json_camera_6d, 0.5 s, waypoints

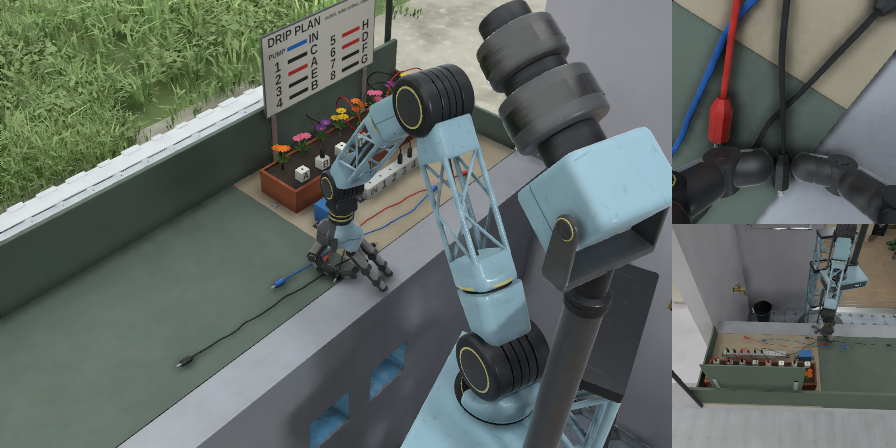R 5 130 1933, -3 81 58, 97 17 -19, 13, tips 0 -20 158, 30 125 157, 0 16 160, -30 124 157. Camera 2276, 0 -76 -65
{"arm": {"position": [0.005, 0.130, 1.933], "rotation": [0.256, -0.555, 0.791, 0.966, 0.175, -0.190], "gripper": 0.013, "thumb": [0.000, -0.020, 0.158], "index": [0.030, 0.125, 0.157], "middle": [0.000, 0.016, 0.160], "ring": [-0.030, 0.124, 0.157]}}

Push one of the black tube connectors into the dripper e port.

{"arm": {"position": [0.006, 0.132, 1.934], "rotation": [0.258, -0.553, 0.792, 0.966, 0.173, -0.194], "gripper": 0.000, "thumb": [0.000, -0.004, 0.149], "index": [0.030, 0.118, 0.162], "middle": [0.000, -0.009, 0.144], "ring": [-0.030, 0.117, 0.163]}}
